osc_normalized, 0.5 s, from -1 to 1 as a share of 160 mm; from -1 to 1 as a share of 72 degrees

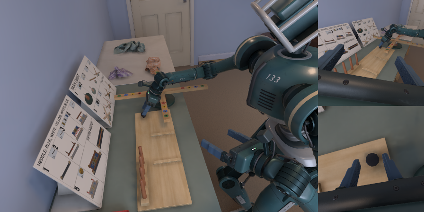R 569 -340 55, 52 -2 -86, -4 -100 0, 48. L 337 207 309, 54 -84 -7, -82 -51 -25, 110. Base. Camera 519 696 786, -3 -82 -57, -99 9 -8

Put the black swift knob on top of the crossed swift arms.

[0.032, -0.004, -0.080, 0.000, 0.000, 0.000, 0.14, 0.000, 0.000, 0.000, 0.000, 0.000, 0.000, -1.00, 0.000, 0.000, 0.000]
